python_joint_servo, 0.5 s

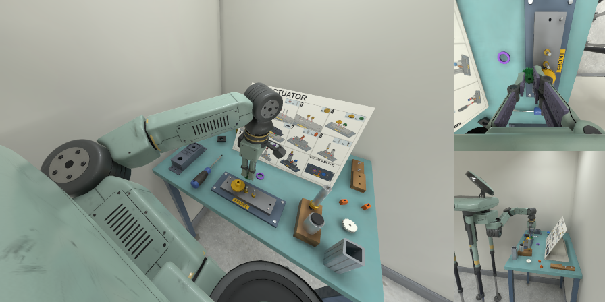R joints -93 104 69 126 66 98 52, 543 156 89, 1 1 -100, -100 0 -1, 15. Torso joints 601. Base. Camera 226 45 486, 62 40 -68, 54 -84 0
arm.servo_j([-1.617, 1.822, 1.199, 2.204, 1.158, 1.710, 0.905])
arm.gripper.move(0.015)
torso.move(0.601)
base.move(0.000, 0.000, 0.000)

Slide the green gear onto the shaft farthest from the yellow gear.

arm.servo_j([-1.646, 1.832, 1.131, 2.345, 1.076, 1.688, 0.781])
arm.gripper.move(0.000)
